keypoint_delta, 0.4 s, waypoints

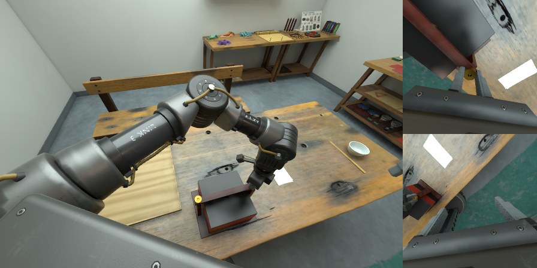R 549 338 162, 0 100 0, 96 0 -27, 110. L 217 593 257, 0 100 0, 64 0 76, 25. Base. Head 16 48. Camera 1548, 0 74 67, 100 0 0

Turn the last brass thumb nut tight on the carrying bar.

R500500500 L500500499490500464508501537 B500500499
